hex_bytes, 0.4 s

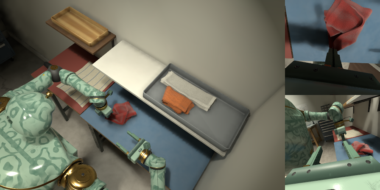R -41 992 370, -76 10 64, 64 0 77, 69. L -152 1105 556, 14 99 2, 72 -9 -69, 3. Base. Camera 1960, 4 84 54, 100 -5 0

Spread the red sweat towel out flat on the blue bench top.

9A88527DF8018248036047217DA44587C7707C0FFF800800800
